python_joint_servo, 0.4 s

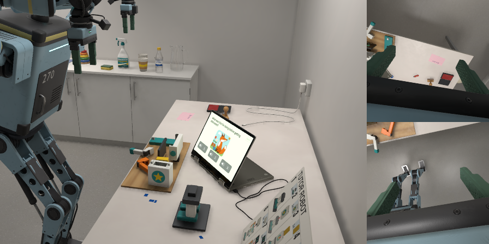R joints 3 134 30 103 132 -88 30, 408 -345 491, 0 0 -100, 0 -100 0, 110. L joints 11 124 35 112 -49 97 -142, 346 351 512, 0 0 -100, 0 100 0, 110. Torso joints 467. Base. Camera 873 -1385 757, -13 91 -39, 99 14 1
right.servo_j([0.053, 2.334, 0.528, 1.801, 2.311, -1.533, 0.528])
right.gripper.move(0.110)
left.servo_j([0.190, 2.169, 0.611, 1.951, -0.855, 1.695, -2.482])
left.gripper.move(0.110)
torso.move(0.467)
base.move(0.000, 0.000, 0.000)

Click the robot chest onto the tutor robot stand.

right.servo_j([0.054, 2.333, 0.528, 1.802, 2.311, -1.533, 0.528])
left.servo_j([0.191, 2.169, 0.612, 1.951, -0.855, 1.696, -2.481])
base.move(0.024, -0.058, 0.015)
